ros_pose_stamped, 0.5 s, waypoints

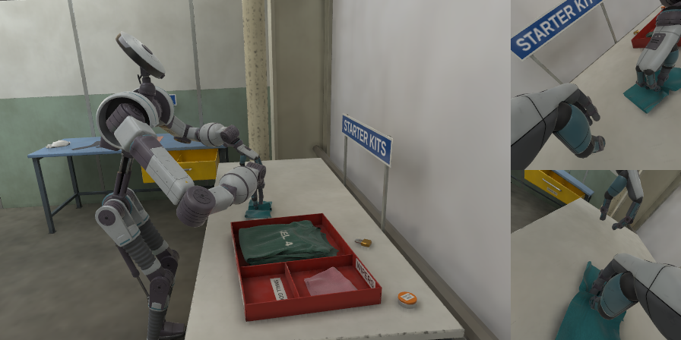R 567 27 820, 0 1 -100, 21 98 1, 0, tips 23 51 151, 31 70 154, 6 70 154. L 546 266 921, 0 -1 -100, -97 25 0, 34, tips 21 -31 153, 30 -85 154, 6 -85 155. Base. Camera 533 -1687 1539, 2 96 -29, 100 -3 -4
right_pose: {position: {x: 0.5666, y: 0.0269, z: 0.8202}, orientation: {x: -0.104, y: -0.995, z: -0.004, w: 0.000}}
right_gripper: {position: 0.0000}
right_thumb: {thumb_x: 0.0229, thumb_y: 0.0506, thumb_z: 0.1509}
right_index: {index_x: 0.0307, index_y: 0.0697, index_z: 0.1537}
right_middle: {middle_x: 0.0055, middle_y: 0.0698, middle_z: 0.1536}
left_pose: {position: {x: 0.5458, y: 0.2657, z: 0.9205}, orientation: {x: 0.612, y: -0.791, z: 0.003, w: 0.003}}
left_gripper: {position: 0.0342}
left_thumb: {thumb_x: 0.0211, thumb_y: -0.0307, thumb_z: 0.1529}
left_index: {index_x: 0.0300, index_y: -0.0854, index_z: 0.1544}
left_middle: {middle_x: 0.0057, middle_y: -0.0852, middle_z: 0.1546}
base: {forward: 0.0000, left: 0.0000, turn_left: 0.000}

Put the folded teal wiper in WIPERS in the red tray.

right_pose: {position: {x: 0.5655, y: 0.0263, z: 0.8432}, orientation: {x: -0.096, y: -0.995, z: -0.003, w: 0.000}}
right_thumb: {thumb_x: 0.0248, thumb_y: 0.0715, thumb_z: 0.1429}
right_index: {index_x: 0.0294, index_y: 0.0536, index_z: 0.1476}
right_middle: {middle_x: 0.0066, middle_y: 0.0621, middle_z: 0.1504}
left_pose: {position: {x: 0.5459, y: 0.2656, z: 0.9205}, orientation: {x: 0.612, y: -0.791, z: 0.003, w: 0.003}}
left_gripper: {position: 0.0344}
left_thumb: {thumb_x: 0.0212, thumb_y: -0.0304, thumb_z: 0.1530}
left_index: {index_x: 0.0300, index_y: -0.0854, index_z: 0.1543}
left_middle: {middle_x: 0.0058, middle_y: -0.0849, middle_z: 0.1544}
base: {forward: 0.0000, left: 0.0004, turn_left: 0.000}
